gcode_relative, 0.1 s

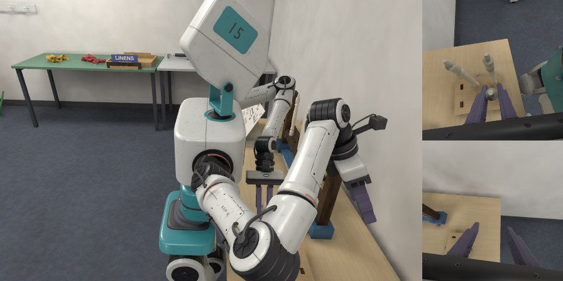R 401 -320 517, 50 -4 -87, -8 -100 0, 65. L 240 -82 240, 0 -50 -87, -100 0 0, 22. Base. Camera 37 -810 958, 1 87 -49, 100 1 3

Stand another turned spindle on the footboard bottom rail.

T2 G91 G1 X0.0 Y0.0 Z5.0 A0.0 B0.0 C0.0 S1.4
